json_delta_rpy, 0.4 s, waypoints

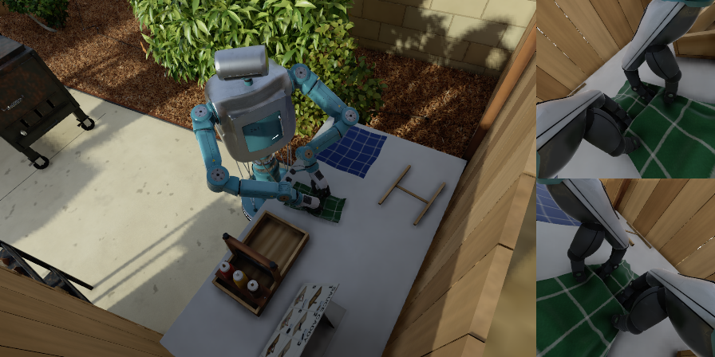R 533 32 16, -9 8 -99, 61 79 1, 20, tips 15 27 124, 24 59 125, 7 65 125. L 481 99 16, 6 -11 -99, -93 -36 -1, 22, tips 15 -26 124, 21 -60 126, 4 -65 125. Base. Camera 1197 -304 1330, -57 14 -81, 43 89 -15

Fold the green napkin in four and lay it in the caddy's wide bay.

{"right": {"position": {"x": -0.4, "y": -1.8, "z": -4.4}, "rotation": {"roll": -0.3, "pitch": 0.3, "yaw": -0.1}, "grip": 0.06, "thumb": {"thumb_x": 0.0, "thumb_y": 7.4, "thumb_z": 0.1}, "index": {"index_x": -0.4, "index_y": -8.8, "index_z": 0.2}, "middle": {"middle_x": 0.1, "middle_y": -7.5, "middle_z": 0.0}}, "left": {"position": {"x": -1.4, "y": 0.9, "z": -5.2}, "rotation": {"roll": 0.0, "pitch": 0.5, "yaw": 0.1}, "grip": 0.08, "thumb": {"thumb_x": 0.1, "thumb_y": -7.1, "thumb_z": 0.1}, "index": {"index_x": 0.0, "index_y": 9.5, "index_z": 0.1}, "middle": {"middle_x": 0.1, "middle_y": 6.4, "middle_z": 0.9}}, "base": {"forward": 0.1, "left": -0.1, "turn_left": 0.0}}
